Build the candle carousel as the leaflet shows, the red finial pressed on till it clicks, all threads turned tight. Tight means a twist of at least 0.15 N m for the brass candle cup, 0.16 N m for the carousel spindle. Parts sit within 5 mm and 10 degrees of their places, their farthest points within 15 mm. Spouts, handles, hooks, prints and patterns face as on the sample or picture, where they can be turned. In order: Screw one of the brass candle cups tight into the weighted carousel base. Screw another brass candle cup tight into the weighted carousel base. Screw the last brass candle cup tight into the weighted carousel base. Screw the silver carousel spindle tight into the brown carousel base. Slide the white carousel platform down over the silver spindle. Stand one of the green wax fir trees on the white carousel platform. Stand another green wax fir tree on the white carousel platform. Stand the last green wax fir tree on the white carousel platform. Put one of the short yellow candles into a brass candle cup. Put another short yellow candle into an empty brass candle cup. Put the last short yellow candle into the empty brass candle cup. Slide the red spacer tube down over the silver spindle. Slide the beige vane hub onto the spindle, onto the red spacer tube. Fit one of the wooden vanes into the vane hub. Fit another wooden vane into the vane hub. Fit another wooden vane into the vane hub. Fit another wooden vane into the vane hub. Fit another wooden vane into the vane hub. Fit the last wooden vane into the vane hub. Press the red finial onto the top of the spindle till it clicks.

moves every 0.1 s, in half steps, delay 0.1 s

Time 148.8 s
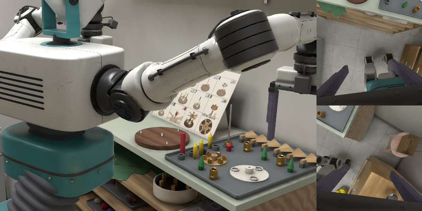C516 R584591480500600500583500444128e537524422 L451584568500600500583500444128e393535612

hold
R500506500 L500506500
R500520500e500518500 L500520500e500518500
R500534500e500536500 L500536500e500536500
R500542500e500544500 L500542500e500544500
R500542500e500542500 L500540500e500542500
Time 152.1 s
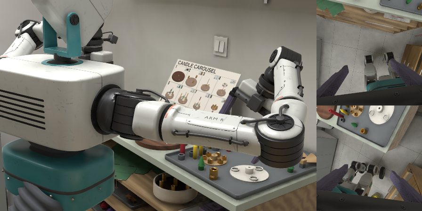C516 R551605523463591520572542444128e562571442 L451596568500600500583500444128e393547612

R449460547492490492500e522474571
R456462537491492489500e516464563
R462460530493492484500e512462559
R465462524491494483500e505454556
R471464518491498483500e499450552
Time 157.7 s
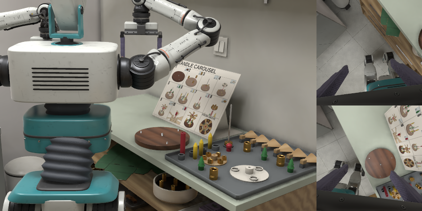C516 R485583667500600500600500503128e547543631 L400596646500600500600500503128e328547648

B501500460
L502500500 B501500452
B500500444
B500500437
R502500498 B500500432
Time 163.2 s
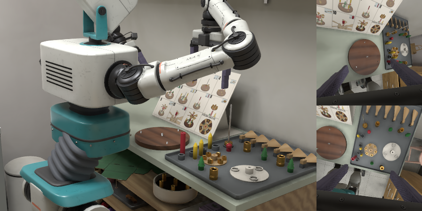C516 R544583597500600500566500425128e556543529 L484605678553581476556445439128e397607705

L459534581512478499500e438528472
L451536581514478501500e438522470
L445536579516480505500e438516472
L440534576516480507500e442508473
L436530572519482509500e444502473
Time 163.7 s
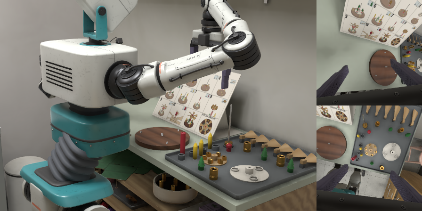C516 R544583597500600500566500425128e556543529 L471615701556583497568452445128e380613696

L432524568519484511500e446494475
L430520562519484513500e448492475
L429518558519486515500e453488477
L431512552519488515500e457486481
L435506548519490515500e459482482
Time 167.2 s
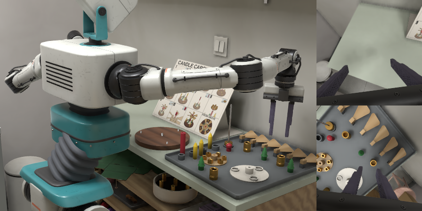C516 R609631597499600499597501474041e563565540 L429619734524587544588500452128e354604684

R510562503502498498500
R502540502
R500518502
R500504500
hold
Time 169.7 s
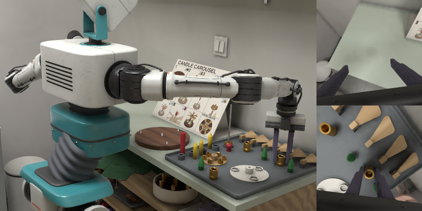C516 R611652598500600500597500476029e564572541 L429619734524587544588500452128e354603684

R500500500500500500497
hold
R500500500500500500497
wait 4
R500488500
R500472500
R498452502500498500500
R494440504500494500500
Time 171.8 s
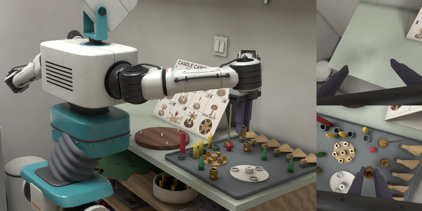C516 R577631618500600500570500572028e563562544 L429619734524587544588500452128e354603684

R422490563500420500500
R422492565502418500500
R424492567500420502500e488494569
R426490569500420502500e484494571
R430490570500418500500e478494575
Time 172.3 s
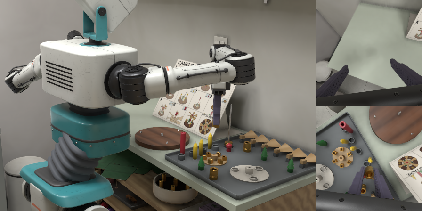C516 R553628638500600499492501600028e560560566 L429619734524587544588500452128e354603684

R432492572500418500500e474500574
R434490574502418502500e469498576
R436490576502418502500
R439490578502420500500
R441496578500420500500
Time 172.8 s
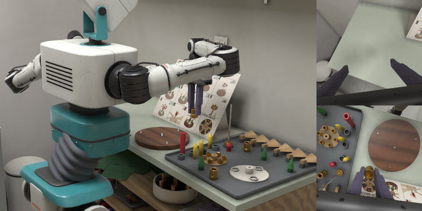C516 R535626658500600500423500564028e551560588 L429619734524587544588500452128e354603684

R448516571500426500500
R460542561502440500500
R478566535502464500500e476528530
R493576514502486500500
R500562502
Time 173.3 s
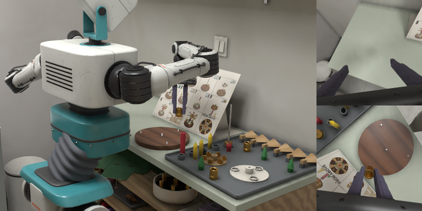C516 R524634673500600499401500517028e541566601 L428619734524587544588500452128e354603684

R500540500
R502518500
hold
hold
hold
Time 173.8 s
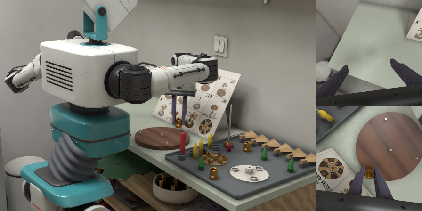C516 R524644674500600500401500516028e541571601 L429619734524587544588500452128e354603684

R500506498
R498512498
R498514498
R500512500
R500510500
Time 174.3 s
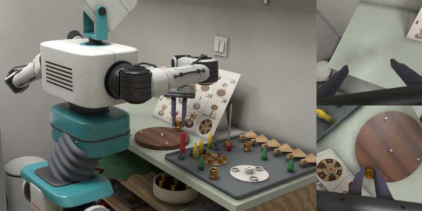C516 R524647673500600500401500516028e541572601 L429619734524587544588500452128e354603684

R500510500
hold
hold
hold
R500504500500544500500
R500504500500588500500e500494502
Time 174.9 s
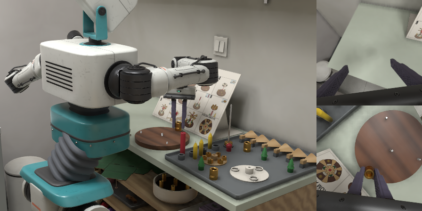C516 R524647673500600500401500516028e541573601 L429619734524587544588500452128e354603684

R500502500500604500500
R500502500500606500500
R500502500500604500500
R500502500500604500500e500498502
R500502500500604500500
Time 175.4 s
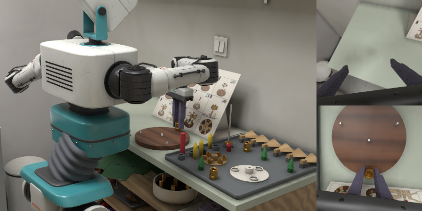C516 R523647673500600500463500593028e541572601 L429619734524587544588500452128e354603684

R500502500500604500500
R500502500500604500500e502498500
R500502500500604500500
R500502500500604500500e502496500
R502502500500604500500
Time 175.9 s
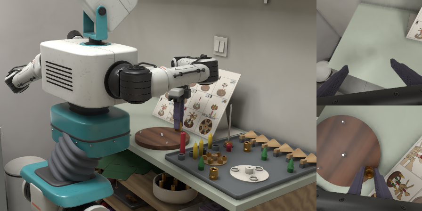C516 R523648674500600500558500582028e541572601 L428619734524587544588500452128e354603684

R500502500500604500500e502496498
R500502500500604500500
R500502500500604500500e500494500 Le500500502
R500502500500604500500
R500502500500604500500
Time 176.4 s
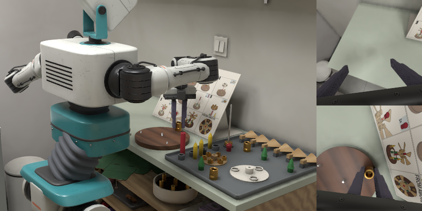C516 R524648674500600501600500506028e541571601 L429619734524587544588500452128e354603684

R500502498500604500500e500498500
R500502498500604500500
R500504498500604500500e498494502
R500504500500604500500
R500504500500604502500
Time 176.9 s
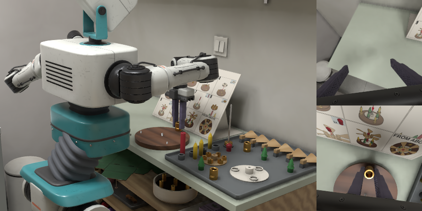C516 R524648674501600500550500414028e541569601 L428619734524587544588500452128e354603684

R500502500500604502500e500492498
R500502500500604500500
R500502500500604500500
R500502500500604500500
R500502500500604500500e498496502
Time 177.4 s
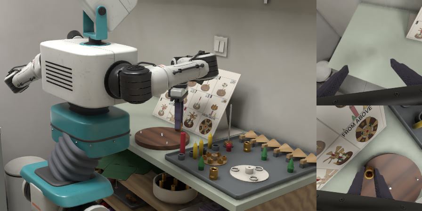C516 R524648673500600500455500411028e540569601 L429619734524587544588500452128e354603684

R500502500500596500500
R500502500500560500500
hold
hold
R500502500500500500500
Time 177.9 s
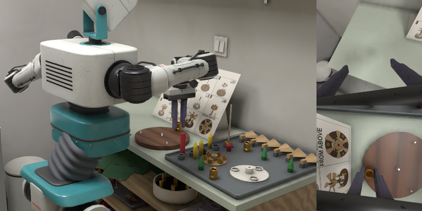C516 R524648673500600499414500449028e540568601 L429619734524587544588500452128e354603684

hold
hold
R500504500500498500510
hold
hold
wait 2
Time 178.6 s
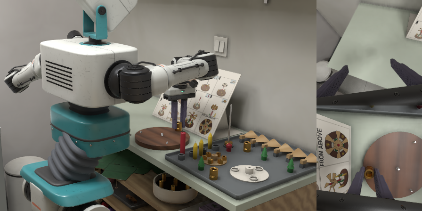C516 R524648673500600499414500449038e540568601 L429619734524587544588500452128e354603684

hold
R500498500500492500500
R500498500500454500500e500494498
R500500502500414500500
R500498502500396500500
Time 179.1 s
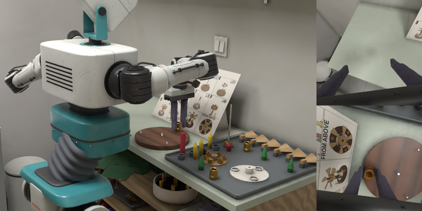C516 R524648673501600500429500430038e540568601 L429619734524587544588500452128e354603684

R500498500500392500500
R500500498500392500500e502502500
R500500500500392500500
R500500500500392500500
R500502500498392500500e500506498
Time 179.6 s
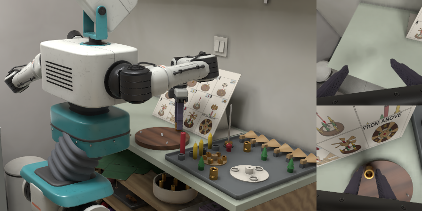C516 R524648673501600500534500406038e541570601 L428619734524587544588500452128e354603684

R500500500500392500500
R498500500500392500500e500498500
R500500500500392500500
R500498502500390500500
R500500500498392500500
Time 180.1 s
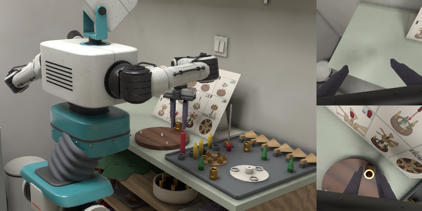C516 R524648673500600501598500482038e541571601 L429619734524587544588500452128e354603684

R500500500500392498500e498500502
R500500500500392500500
R502498500500392500500
R500500500500392500500e500502498
R500500500500392500500
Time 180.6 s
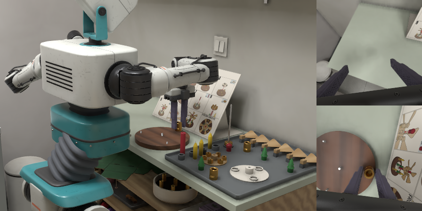C516 R524648673500600500566500575038e541572601 L429619734524587544588500452128e354603684

R500500500500392500500
R500500500500392500500e500500502
R500500500500392498500
R500500500500392498500
R500500500500392500500e500500502
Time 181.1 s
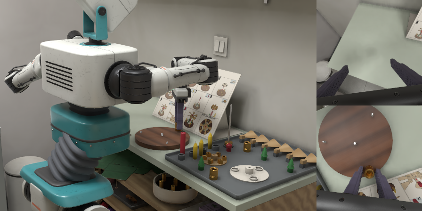C516 R524648673500600500468500595038e541573601 L429619734524587544588500452128e354603684

R500500500500392502500
R500500500500392500500
R500500500500392500500e500496502
R500498500500392500500
R500498500500398500500
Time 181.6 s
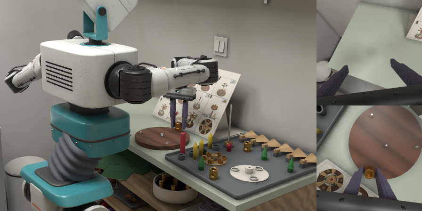C516 R524648673500600500405500531038e541572601 L429619734524587544588500452128e354603684

R500502500500438500500
R500500502500480500500
R500500500
R500500500500500500497
hold
hold
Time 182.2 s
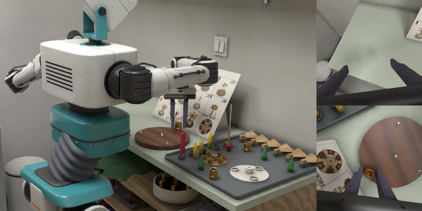C516 R524648673500600500400500493038e541573601 L429619734524587544588500452128e354603684

hold
R500500500500500500497
hold
R500500500500500500497
hold
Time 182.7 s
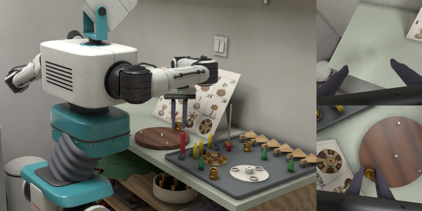C516 R524648674500600500400500493032e541573601 L429619734524587544588500452128e354603684

R500500500500500500497
hold
R500500500500508500500
R500500500500546500500
R500500500500588500500e500496500
R500500500500606500500
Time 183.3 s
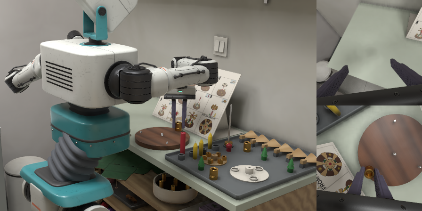C516 R524648674500600500400500508028e541573601 L429619734524587544588500452128e354603684

R500500500500608500500
R500502500500608500500e502498496
R500502500500608500500
R500502500500608500500e500494502
R500502500500608500500
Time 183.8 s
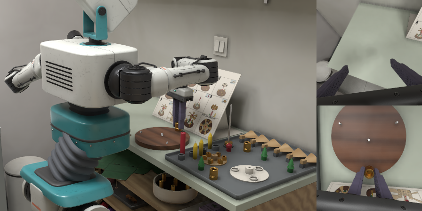C516 R524648673500600500465500594028e541572601 L429619734524587544588500452128e354603684

R500502500500608500500
R500502500500608500500e500500502
R500502500500608500500
R500502500500608500500e502496500
R500502500500610500500
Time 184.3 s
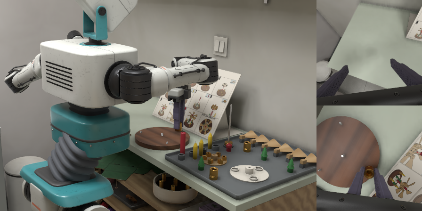C516 R524648673500600500554500584028e541572601 L428619734524587544588500452128e354603684

R500502500500610500500
R500502500500608500500e500494500 Le500500502
R500502500500608500500
R500502500500608500500
R500502500500608500500e498494502
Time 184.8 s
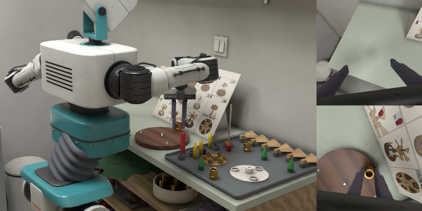C516 R524648673500600500600500495028e541571601 L428619734524587544588500452128e354603684

R500502500500608500500
R500502500500608500500
R500502500500608500500
R500502500500608500500e498494502
R500504500500608500500
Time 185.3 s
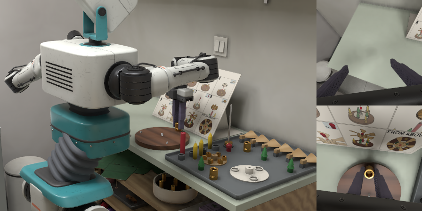C516 R524648673500600500547500412028e541570601 L429619734524587544588500452128e354603684

R500504500500608500500
R500504500500610500500e500496498
R500504500500610500500
R500504500500608500500e500496498
R500504500500600500500
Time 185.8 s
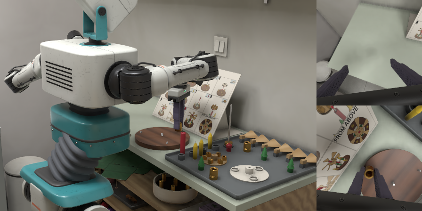C516 R524648673500600500439500421028e540568601 L428619734524587544588500452128e354603684

R500504500500562500500
hold
hold
R500504500500500500500
hold
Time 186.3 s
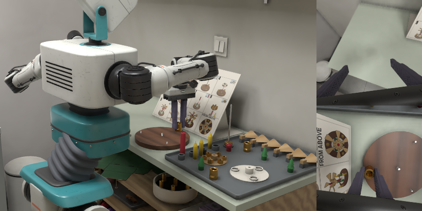C516 R524648674500600500414500449028e540568601 L429619734524587544588500452128e354603684

hold
R500504500500498500509
hold
hold
hold
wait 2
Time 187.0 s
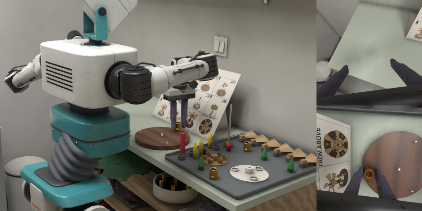C516 R524649673500600500414500449037e540569601 L429619734524587544588500452128e354603684

R500498500500492500500
R500498500500454500500e500496500
R502500500500414500500
R502500500500396500500
R500500500500392500500e502504498
